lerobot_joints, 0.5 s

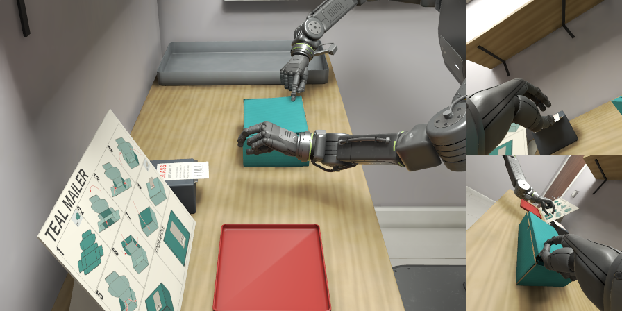R joints 86 61 -107 108 122 -25 -43, 484 -139 80, 3 29 -96, 44 85 27, 0, tips 28 66 79, 24 93 102, 5 34 54, -8 32 49, -18 31 46. L joints 61 59 -94 105 130 52 -45, 612 224 114, 82 -22 -52, -55 -9 -83, 15, tips 12 -25 104, 19 -53 105, 5 -53 105, -9 -34 55, -19 -34 49. Torso joints 680. Camera 570 1424 719, 5 -88 -46, -100 -5 -3
{"right_j1.pos": 86.3, "right_j2.pos": 61.1, "right_j3.pos": -107.2, "right_j4.pos": 108.1, "right_j5.pos": 122.0, "right_j6.pos": -25.1, "right_j7.pos": -42.7, "right_grip.pos": 0, "right_thumb_x.pos": 27.9, "right_thumb_y.pos": 65.9, "right_thumb_z.pos": 79.1, "right_index_x.pos": 23.9, "right_index_y.pos": 92.9, "right_index_z.pos": 101.9, "right_middle_x.pos": 4.6, "right_middle_y.pos": 33.7, "right_middle_z.pos": 53.8, "right_ring_x.pos": -7.9, "right_ring_y.pos": 31.8, "right_ring_z.pos": 49.1, "right_little_x.pos": -18.3, "right_little_y.pos": 31.3, "right_little_z.pos": 45.6, "left_j1.pos": 61.0, "left_j2.pos": 58.7, "left_j3.pos": -93.8, "left_j4.pos": 105.4, "left_j5.pos": 130.2, "left_j6.pos": 52.0, "left_j7.pos": -44.6, "left_grip.pos": 19, "left_thumb_x.pos": 12.0, "left_thumb_y.pos": -25.5, "left_thumb_z.pos": 104.4, "left_index_x.pos": 19.5, "left_index_y.pos": -52.5, "left_index_z.pos": 105.3, "left_middle_x.pos": 5.2, "left_middle_y.pos": -53.5, "left_middle_z.pos": 105.4, "left_ring_x.pos": -8.8, "left_ring_y.pos": -33.7, "left_ring_z.pos": 55.0, "left_little_x.pos": -18.7, "left_little_y.pos": -33.6, "left_little_z.pos": 48.7, "t1.pos": 679.5}

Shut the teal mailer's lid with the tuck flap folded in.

{"right_j1.pos": 85.1, "right_j2.pos": 60.5, "right_j3.pos": -108.2, "right_j4.pos": 107.5, "right_j5.pos": 122.8, "right_j6.pos": -23.7, "right_j7.pos": -44.8, "right_grip.pos": 0, "right_thumb_x.pos": 27.9, "right_thumb_y.pos": 65.7, "right_thumb_z.pos": 78.9, "right_index_x.pos": 24.1, "right_index_y.pos": 91.0, "right_index_z.pos": 102.8, "right_middle_x.pos": 4.6, "right_middle_y.pos": 33.6, "right_middle_z.pos": 53.8, "right_ring_x.pos": -7.9, "right_ring_y.pos": 31.9, "right_ring_z.pos": 49.0, "right_little_x.pos": -18.2, "right_little_y.pos": 31.4, "right_little_z.pos": 45.5, "left_j1.pos": 62.1, "left_j2.pos": 51.6, "left_j3.pos": -93.3, "left_j4.pos": 96.2, "left_j5.pos": 136.5, "left_j6.pos": 61.6, "left_j7.pos": -59.5, "left_grip.pos": 18, "left_thumb_x.pos": 11.5, "left_thumb_y.pos": -25.7, "left_thumb_z.pos": 104.4, "left_index_x.pos": 19.5, "left_index_y.pos": -52.7, "left_index_z.pos": 105.4, "left_middle_x.pos": 5.2, "left_middle_y.pos": -53.6, "left_middle_z.pos": 105.5, "left_ring_x.pos": -8.9, "left_ring_y.pos": -33.7, "left_ring_z.pos": 54.3, "left_little_x.pos": -18.1, "left_little_y.pos": -32.5, "left_little_z.pos": 50.3, "t1.pos": 678.7}
